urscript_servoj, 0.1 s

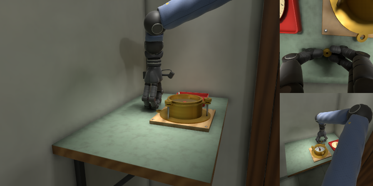R joints 120 7 -127 85 -59 32 31, 850 34 5, 0 0 -100, -72 70 0, 16, tips 0 -20 158, 15 18 160, -15 17 159. Torso joints 451. Base. Camera 41 374 279, 92 -31 -23, -33 -94 -3
servoj([2.0930, 0.1255, -2.2237, 1.4822, -1.0350, 0.5607, 0.5391])
rq_move(229)
set_thumb([0.000, -0.020, 0.158])
set_index([0.015, 0.018, 0.160])
set_middle([-0.015, 0.017, 0.159])
set_torso([0.451])
set_base([0.000, 0.000, 0.0000])

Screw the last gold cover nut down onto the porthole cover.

servoj([2.0992, 0.1269, -2.2217, 1.4821, -1.0394, 0.5663, 0.5364])
rq_move(254)
set_thumb([0.000, -0.017, 0.157])
set_index([0.015, 0.015, 0.159])
set_middle([-0.015, 0.016, 0.158])
set_base([0.000, 0.000, -0.0002])
